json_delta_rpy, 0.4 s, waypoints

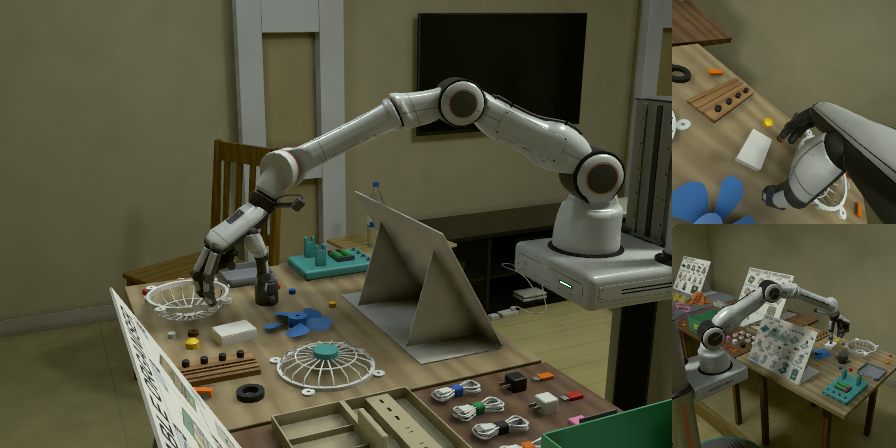R 868 -134 89, -1 -2 -100, 99 15 -2, 96, tips 21 8 176, 33 126 178, 9 125 178, -14 57 94, -31 55 84. Base. Camera 1102 1332 631, -29 -92 -26, -95 31 -1

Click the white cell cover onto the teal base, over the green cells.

{"arm": {"position": {"x": 19.6, "y": 18.0, "z": -15.5}, "rotation": {"roll": 0.9, "pitch": -1.0, "yaw": 4.8}, "thumb": {"thumb_x": 0.1, "thumb_y": 0.1, "thumb_z": 0.0}, "index": {"index_x": 0.0, "index_y": 0.2, "index_z": 0.0}, "middle": {"middle_x": 0.0, "middle_y": -0.6, "middle_z": 0.0}, "ring": {"ring_x": -0.8, "ring_y": 0.1, "ring_z": -0.4}, "little": {"little_x": 0.6, "little_y": 0.4, "little_z": -0.2}}, "base": {"forward": 0.2, "left": 0.1, "turn_left": 0.0}}
